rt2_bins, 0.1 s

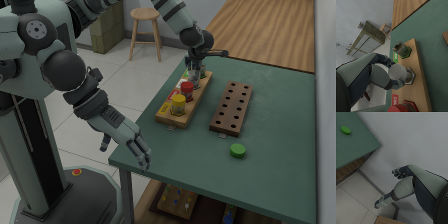R 492 -265 231, 0 0 -100, 100 0 0, 81, tips 13 -10 103, 18 89 104, 3 90 105, -11 90 102. L 464 339 88, 0 0 -100, 56 -83 0, 43, tips 13 -9 105, 20 -65 106, 5 -65 105, -8 -34 55. Base. Camera 713 -635 667, -27 75 -61, 93 36 3

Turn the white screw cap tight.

0 128 128 128 128 128 128 0 128 128 128 128 128 128 128 128 128 128 128 128 128 128 127 128 127 114 174 129 118 124 128 133 127 128 133 126 128 128 127 128 128 128
